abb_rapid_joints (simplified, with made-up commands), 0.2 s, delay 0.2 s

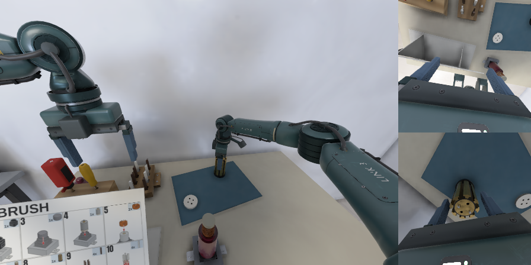R joints 91 25 -104 61 -82 78 149, 594 -193 85, 1 0 -100, -91 42 -1, 72. L joints 127 43 -99 108 -60 97 -114, 384 162 331, 0 0 -100, 0 -100 0, 110. Torso joints 316. Base. Head -9 29. Camera 119 -14 530, 86 -13 -49, -15 -99 0
T_ROB_R: MoveAbsJ [91.0,25.3,-104.3,60.7,-82.4,77.9,149.3], v10, fine, tool0;
T_ROB_R: g_MoveTo 72.2;
T_ROB_L: MoveAbsJ [126.8,42.7,-99.0,108.5,-59.5,96.9,-114.4], v10, fine, tool0;
T_ROB_L: g_MoveTo 110.0;
Set_torso [316.1];
Set_base [0.0,0.0,0.0];
Set_head [-8.7,29.5];

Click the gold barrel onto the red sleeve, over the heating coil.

T_ROB_R: MoveAbsJ [91.0,25.4,-104.3,60.8,-82.4,77.8,149.3], v10, fine, tool0;
T_ROB_R: g_MoveTo 34.1;
Set_base [0.1,0.0,0.0];
